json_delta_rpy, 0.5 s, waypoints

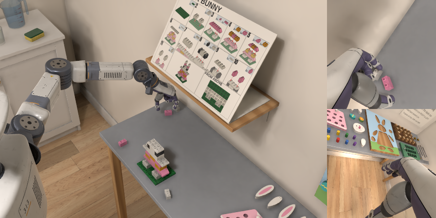R 444 -238 1027, 0 0 -100, 100 0 0, 96, tips 15 -12 123, 21 106 124, 4 106 125, -13 107 122, -28 104 102. L 536 623 855, 0 0 -100, -99 -11 0, 39, tips 15 -9 125, 15 -84 126, 7 -43 74, -10 -40 66, -22 -39 60. Base. Camera 449 -612 1944, 4 75 -66, 100 -6 0

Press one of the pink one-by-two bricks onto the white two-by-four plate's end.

{"right": {"position": {"x": -0.4, "y": -0.3, "z": -0.1}}, "left": {"position": {"x": 8.4, "y": 12.4, "z": -7.8}, "rotation": {"roll": 0.5, "pitch": -0.3, "yaw": -0.2}, "thumb": {"thumb_x": 0.1, "thumb_y": -0.3, "thumb_z": 0.0}, "index": {"index_x": 0.0, "index_y": -0.2, "index_z": 0.0}, "middle": {"middle_x": 0.0, "middle_y": 0.0, "middle_z": 0.1}, "ring": {"ring_x": -0.1, "ring_y": -0.1, "ring_z": -0.4}, "little": {"little_x": 0.3, "little_y": 0.0, "little_z": -0.4}}, "base": {"forward": -0.1, "left": -0.1, "turn_left": 0.0}}
